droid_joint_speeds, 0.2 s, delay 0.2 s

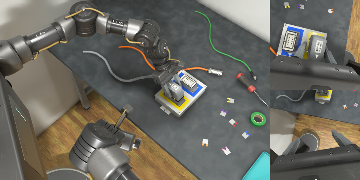R joints 114 29 -73 141 -78 13 -16, 385 -90 327, 24 35 -91, 75 -66 -6, 110. L joints 86 20 -95 64 -54 11 -111, 687 103 98, 19 -47 -86, -92 -39 0, 56. Torso joints 722. Camera 314 -448 1183, 18 49 -86, 92 -40 -4

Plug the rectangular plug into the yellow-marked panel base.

[0.00, -0.01, 0.00, -0.01, 0.00, 0.00, -0.01, 0.00, 0.13, -0.01, 0.04, 0.03, -0.12, 0.05, 0.07, 0.50, 0.000]
